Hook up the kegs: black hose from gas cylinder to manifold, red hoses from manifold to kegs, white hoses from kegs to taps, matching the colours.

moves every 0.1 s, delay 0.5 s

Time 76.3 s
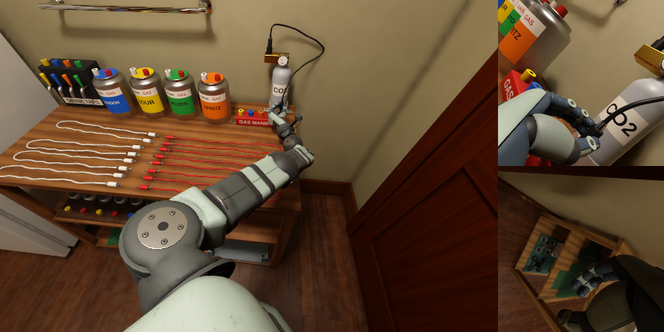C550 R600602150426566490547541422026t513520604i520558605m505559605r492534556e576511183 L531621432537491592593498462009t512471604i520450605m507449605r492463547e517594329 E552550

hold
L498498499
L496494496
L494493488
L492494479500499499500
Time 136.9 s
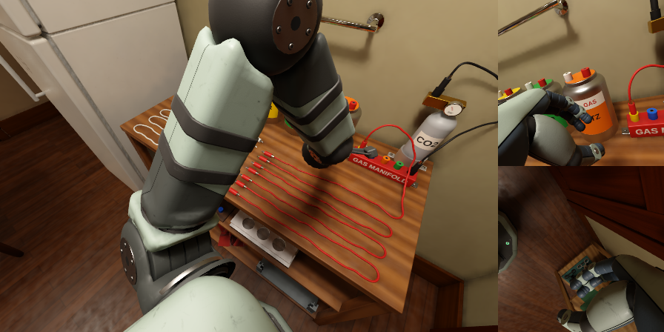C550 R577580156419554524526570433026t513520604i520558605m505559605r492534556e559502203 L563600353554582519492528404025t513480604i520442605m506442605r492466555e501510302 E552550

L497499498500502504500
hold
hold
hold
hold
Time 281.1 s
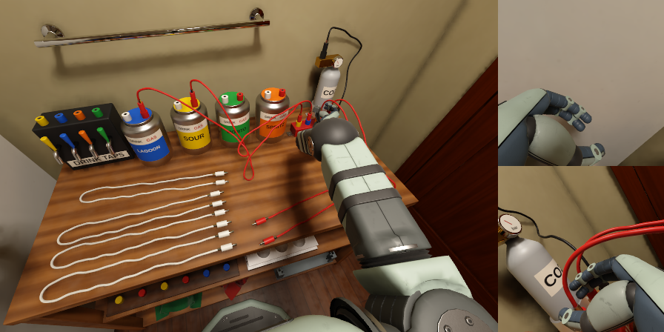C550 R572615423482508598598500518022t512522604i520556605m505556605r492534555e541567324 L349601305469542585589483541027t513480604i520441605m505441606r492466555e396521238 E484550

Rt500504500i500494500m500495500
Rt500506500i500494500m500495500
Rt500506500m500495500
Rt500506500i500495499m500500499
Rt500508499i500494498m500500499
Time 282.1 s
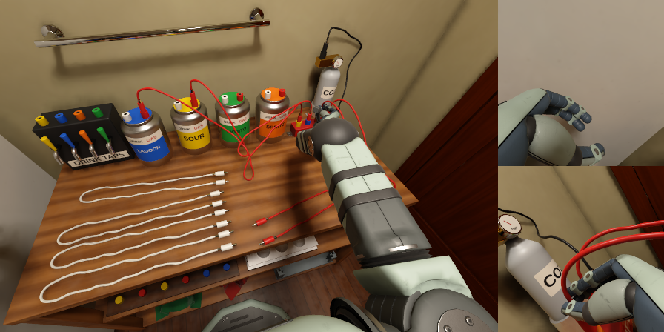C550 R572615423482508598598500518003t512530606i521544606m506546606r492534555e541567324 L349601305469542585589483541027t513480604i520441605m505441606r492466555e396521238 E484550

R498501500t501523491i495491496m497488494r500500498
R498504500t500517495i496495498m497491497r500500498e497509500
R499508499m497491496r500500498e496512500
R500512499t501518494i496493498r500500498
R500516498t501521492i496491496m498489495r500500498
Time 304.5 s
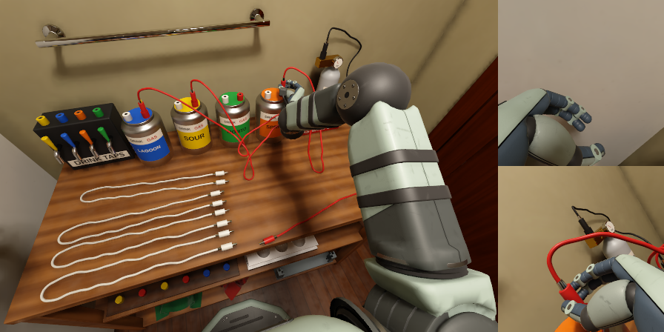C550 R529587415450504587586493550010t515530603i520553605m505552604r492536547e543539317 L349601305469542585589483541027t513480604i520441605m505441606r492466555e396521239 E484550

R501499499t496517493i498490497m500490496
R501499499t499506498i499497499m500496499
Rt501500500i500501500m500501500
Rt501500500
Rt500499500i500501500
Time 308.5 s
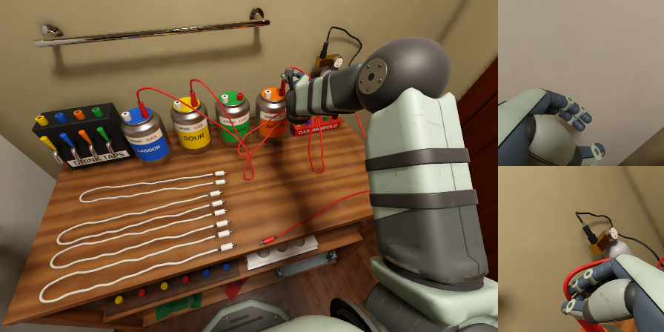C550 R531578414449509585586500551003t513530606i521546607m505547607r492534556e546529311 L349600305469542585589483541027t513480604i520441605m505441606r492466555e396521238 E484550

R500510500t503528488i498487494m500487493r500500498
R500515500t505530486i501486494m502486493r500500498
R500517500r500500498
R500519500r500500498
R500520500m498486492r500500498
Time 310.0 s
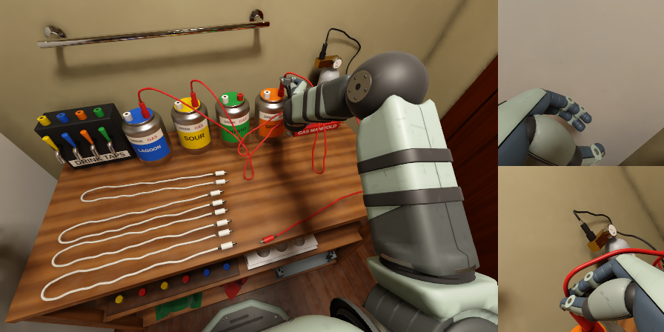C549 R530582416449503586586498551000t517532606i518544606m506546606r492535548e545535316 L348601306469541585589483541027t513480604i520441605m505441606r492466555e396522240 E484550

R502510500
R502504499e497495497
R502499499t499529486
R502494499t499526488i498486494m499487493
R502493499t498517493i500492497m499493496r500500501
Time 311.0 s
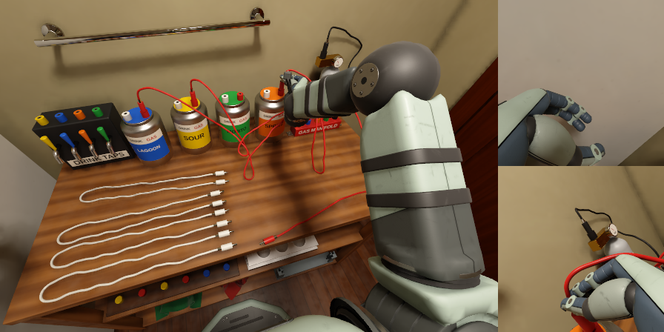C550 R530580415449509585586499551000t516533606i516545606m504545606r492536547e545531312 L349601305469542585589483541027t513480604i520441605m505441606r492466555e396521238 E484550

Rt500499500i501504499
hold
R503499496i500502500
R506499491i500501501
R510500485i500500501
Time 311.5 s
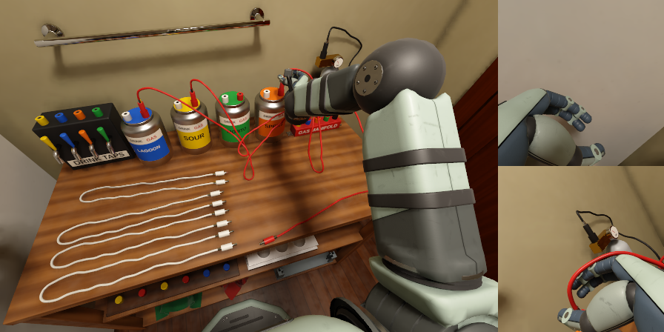C550 R530579415449509585586500551027t512520604i520559605m505559605r492535554e545530311 L349600305469542585589483541027t513480604i520441605m505441606r492466555e396521238 E484550

R513502479
R516503474i500499500
R518506471i499498500
R518508472
R515507476e506495496
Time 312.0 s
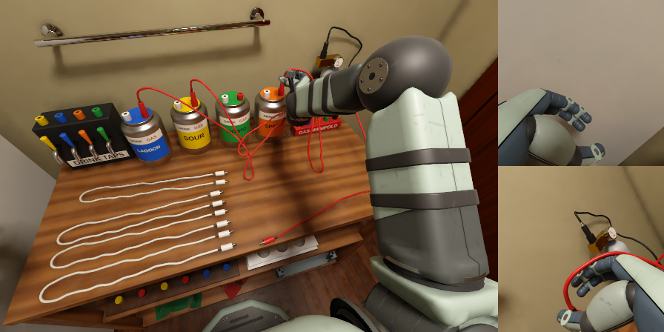C550 R531579413449509586586500551028t513520604i521561605m506559605r492533556e546529310 L349601305469542585589483541027t513480604i520441605m505441606r492466555e396521238 E484550

R510505484i500499500
R505502492
hold
hold
hold
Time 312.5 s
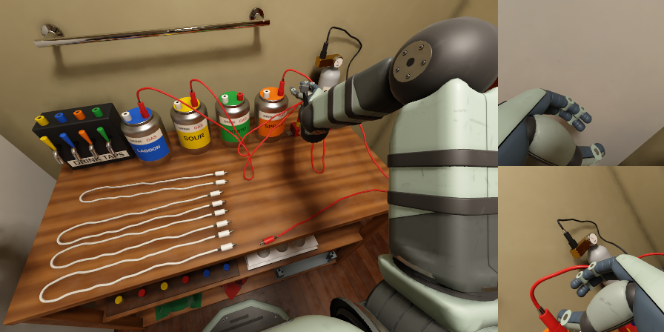C550 R539582400449509586586500551027t513520604i520559605m506559605r492533556e552524307 L348600305469542585589483541027t513480604i520441605m505441606r492466555e396521238 E484550

R506497490
R512494480
R518490468
R520488462498502501500
R513489458492505502500e513479473
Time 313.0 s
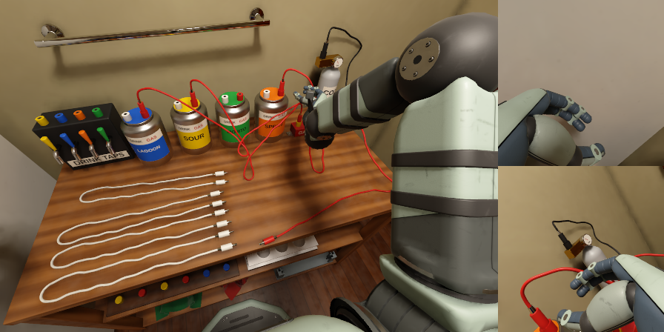C550 R541583397449509585586500551026t513520604i520559605m506559605r492533556e553523306 L348601305469542585589483541027t513480604i520441605m505441606r492466555e396521238 E484550

R503490459487507502500e501479471
R494491465485509502500e488480473
R490493471485511502500e480483475
R488495475485511503500
R488496477485511503500
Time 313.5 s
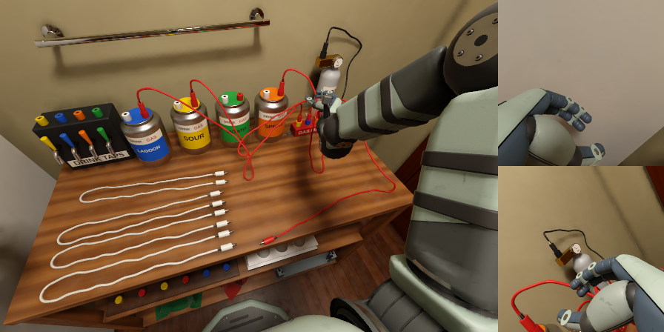C550 R548579383450510586587502550026t513520604i520559605m506559605r492533556e558516298 L348601305469542585589483541027t513480604i520441605m505441606r492466555e396521238 E484550

R488496478484511503500
R487496478484511503500
R486497478484510503500
R486497479484510503500
R486497479484510503500
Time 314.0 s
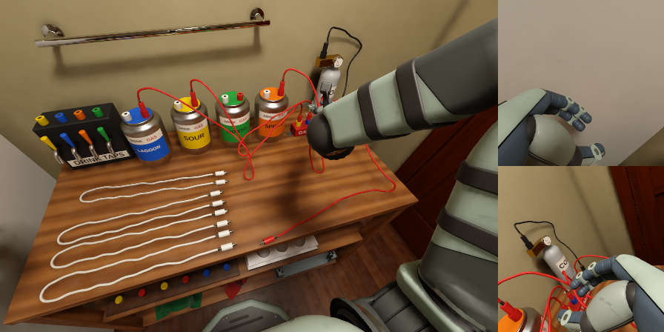C550 R544576367464532588593518532026t513520604i520559605m506559605r492533556e554506284 L348601305469542585589483541027t513480604i520441605m505441606r492466555e396521238 E484550

R487498479484510503500e494499496
R487498479484510503500e495500500
R487498479483511503500
R487498478484511503500
R487499478484510503500
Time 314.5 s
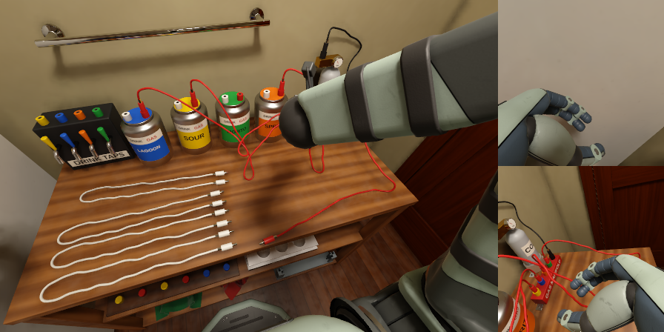C550 R537575356477554581596529508026t513520604i520559605m506559605r492533556e548501273 L348601305469542585589483541027t513480604i520441605m505441606r492466555e396521238 E484550

R486499479484510503500
R487499479484510503500
R487499479484510503500
R487499479484510503500
R488499481486509503500
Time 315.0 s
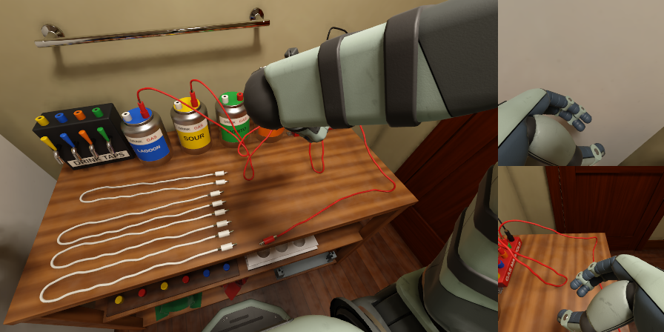C550 R530575345488575565593532481026t513520604i520559605m506559605r492533556e543501271 L348601305469542585589483541027t513480604i520441605m505441606r492466555e396521238 E484550

R490499483488508503500
R493499487490507502500
R495500491493505501500
R498500495496502501500
hold
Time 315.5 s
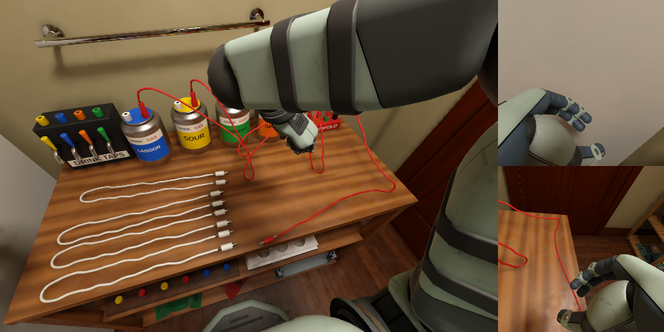C550 R522575333493590543586528456026t513520604i520559605m506559605r492533556e536502271 L349601305469542585589483541027t513480604i520441605m505441606r492466555e396521238 E484550

hold
hold
R501500499
B500500499
B500504490
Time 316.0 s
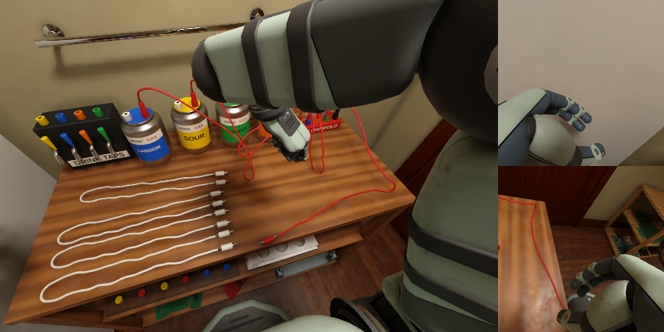C550 R519575328494595531581523446026t513520604i520559605m506559605r492533556e531504272 L349601305469542585589483541027t513480604i520441605m505441606r492466555e396521238 E484550

B499512473
B499520454
B499526442
B499528437
B499527440
B500522450
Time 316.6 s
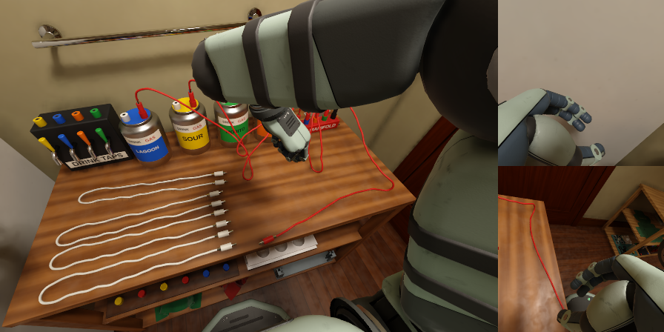C550 R519575328494595531581524446026t513520604i520559605m506559605r492533556e530504273 L348601305469542585590483541027t513480604i520441605m505441606r492466555e396521237 E484550

B500515466
B500506484
hold
hold
hold
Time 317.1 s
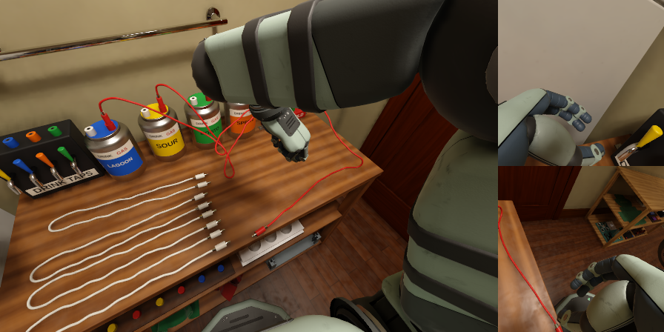C550 R519575328494595532581523446026t513520604i520559605m506559605r492533556e531504274 L349601305469542585589483541027t513480604i520441605m505441606r492466555e397521237 E484550

hold
hold
hold
hold
hold
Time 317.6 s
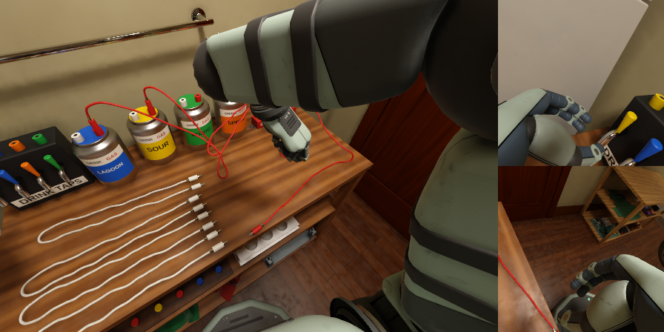C550 R519575328493595531581524446026t513520604i520559605m506559605r492533556e530504272 L349600305469542585590483541027t513480604i520441605m505441606r492466555e396521238 E484550

R495500491498502501500
R487500482495504501500
R481500473492505501500
R479502469490506502500
R483516473490507502500
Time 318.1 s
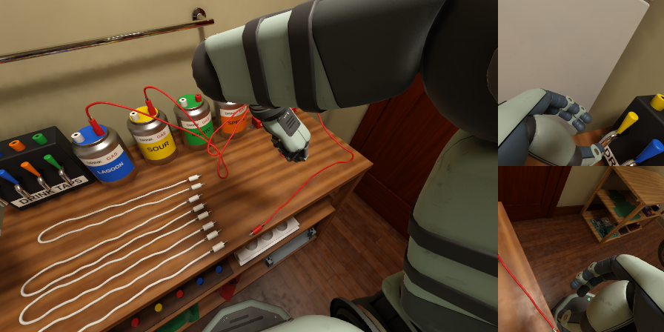C550 R519575328494595532581523446026t513520604i520559605m506559605r492533556e531504272 L349601305469542585589483541027t513480604i520441605m505441606r492466555e396521238 E484550

R490532482490507502500
R495543490490506502500e520515547
R498547496491505502500e517521547
R499547497492505502500e513526546
R499547498492505502500e510531544
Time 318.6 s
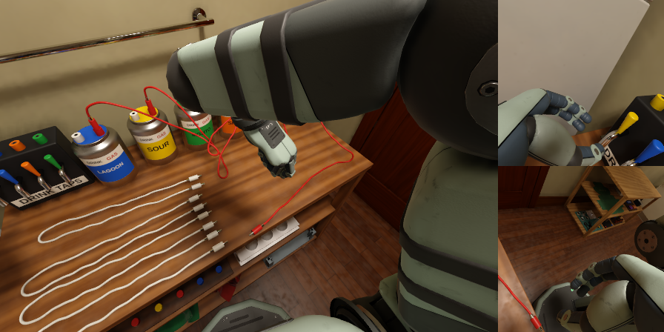C550 R510576317494598521576518437026t513520604i520559605m506559605r492533556e528505271 L349601305469542585589483541027t513480604i520441605m505441606r492466555e396521238 E484550

R500547499493505502500e507535541
R501547499493504502500
R501543499494504502500
R500537499495504501500
R500529499496503501500
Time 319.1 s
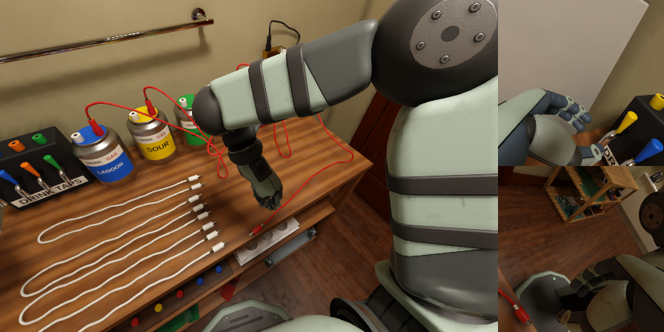C550 R507597312492600506569510428026t513520604i520559605m506559605r492533556e536513293 L349601305469542585589483541027t513480604i520441605m505441606r492466555e396521238 E484550

R500521499496502501500
R501511500
hold
hold
hold
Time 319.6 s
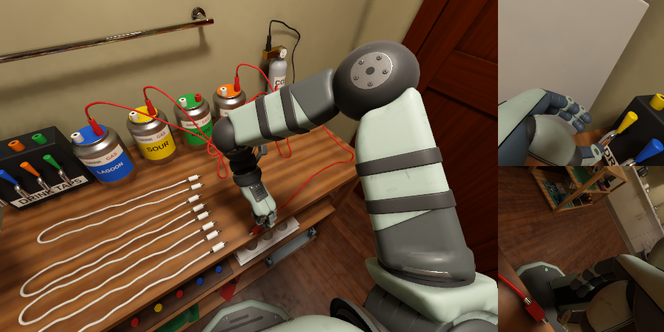C550 R507622312490599494562501421026t513520604i520559605m506559605r492533556e538530310 L349601305469542585589483541027t513480604i520441605m505441606r492466555e396521238 E484550

R500510499502500498500
R499522499504501496500
R499530499504501496500
R499530500503501497500
R500524499
R501516499
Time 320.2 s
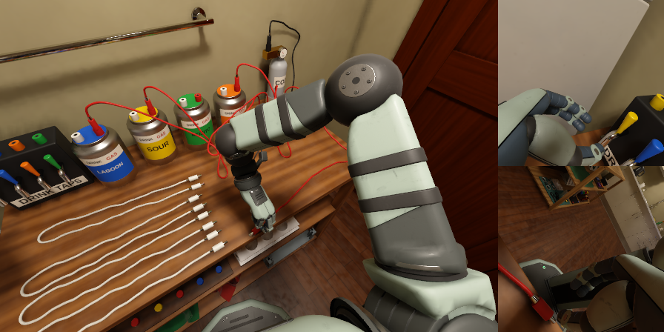C550 R507626312489599491561500421026t513520604i520559605m506559605r492533556e538535313 L349601305469542585589483541027t513480604i520441605m505441606r492466555e396521238 E484550

R501508499
R501503499500500500500
hold
hold
Rt500502500i500497500m500497500
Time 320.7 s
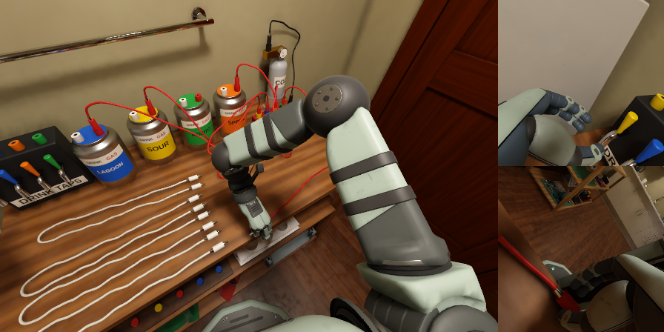C550 R506639312495600496560500420026t513520604i520559605m506559605r492533556e532544316 L349601305469542585589483541027t513480604i520441605m505441606r492466555e396521238 E484550

Rt500504500i500496500m500495500
Ri500495500
Ri500495500m500495500
Rt500504500i500495500m500495500
Rt500504500i500495500m500495500
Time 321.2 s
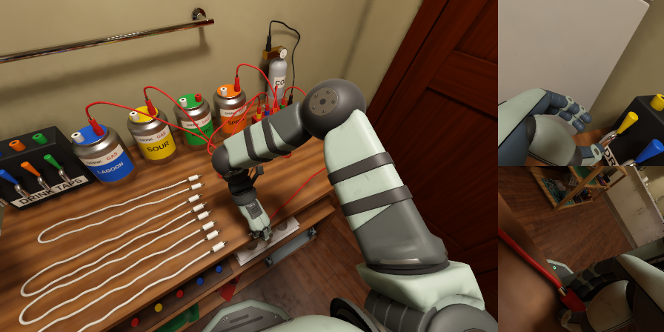C550 R506641312495600497559501420026t512520604i520559605m506559605r492533556e532545317 L349601305469542585589483541027t513480604i520441605m505441606r492466555e396521238 E484550

Rt500505500i500500499m500495500
Rt500506500m500495500
Rt500507500i500501500m500495500
Rt500505499i500499500m499498499
Rt501512496i499495499m499495497r500501498
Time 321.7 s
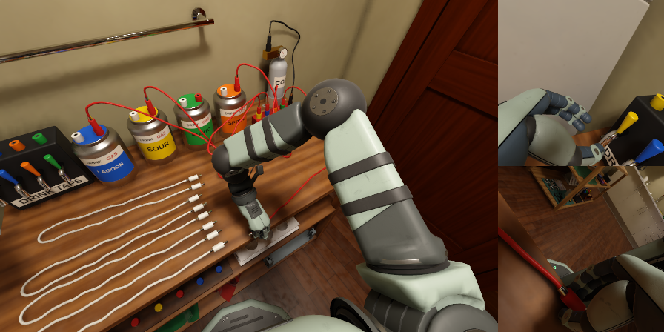C550 R506641312495600497559501419019t512521604i520553605m506552605r492533556e532545317 L349601305469542585589483541027t513480604i520441605m505441606r492466555e396521238 E484550

Rt502520493i499491497m499492495r500500497
R502501498t502522492i499492497m499491495
R502496498r500500498
R502490499t502520494i499494498m499490495r500500498
R501482499t501519494i499493498m500490495r500500498
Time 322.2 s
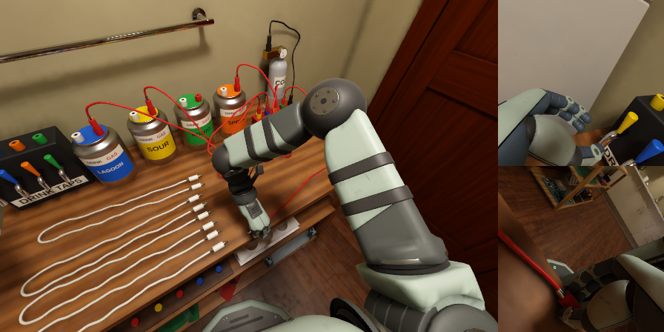C550 R506640313495600497559501419016t512522605i520553605m506548606r492533556e532544317 L349601305469542585589483541027t513480604i520441605m505441606r492466555e396521238 E484550

R501478499r500500498
R501478499
R501483499r500500498
R501491499
hold
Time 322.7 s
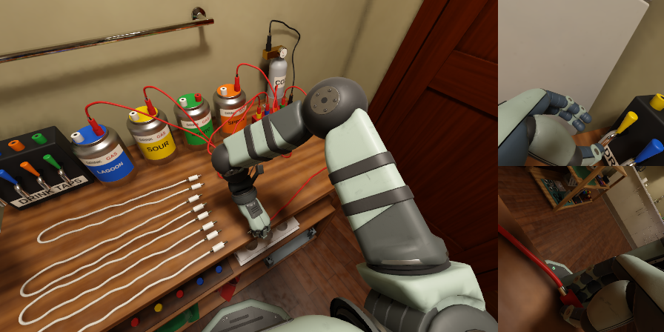C550 R506640312495600497559500420011t513525604i520549604m504548605r492534552e532543316 L349601305469542585589483541027t513480604i520441605m505441606r492466555e396521238 E484550

Rr500501498
hold
R501494500502499500500t501521492i498491496m499489494 L501499499
R501483501505496499500t501522492m499488494r500501499
R500471501509493499500
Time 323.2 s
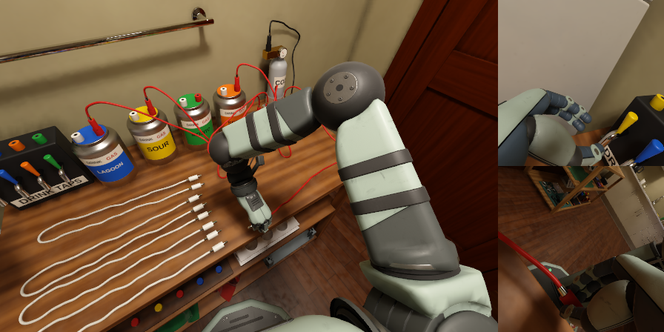C550 R506630312495600496560500420011t513525604i520549605m505548605r492534549e534537314 L349601305469542585589483541027t513480604i520441605m505441606r492466555e396521238 E484550

R499460501512491499500r500501500
R499453503514490499500
R499449503515488499500
R499448503515488499500
R499448504515488499500
R498451506516488499500
